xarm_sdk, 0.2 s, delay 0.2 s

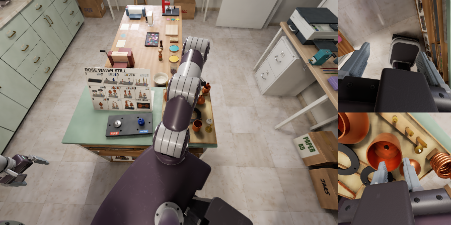R 209 -649 130, 1 0 -100, -17 -98 0, 34. L 523 216 198, 0 0 -100, 0 -100 0, 94. Base. Head -55 60. Camera -20 -57 874, 28 -41 -87, -82 -57 0
right.set_servo_cartesian([209.3, -649.0, 130.0, -180.0, -0.5, -10.1])
right.set_gripper_position(304)
left.set_servo_cartesian([523.0, 215.6, 198.4, -179.9, 0.1, 0.0])
left.set_gripper_position(850)
base.move(0.0, 0.0, 0.0)
head.move(-55.5, 59.8)

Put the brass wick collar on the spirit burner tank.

right.set_servo_cartesian([179.3, -715.5, 102.5, -180.2, 0.0, -3.5])
left.set_servo_cartesian([522.9, 215.5, 198.4, -179.9, 0.1, 0.0])
base.move(0.2, 0.1, 0.0)
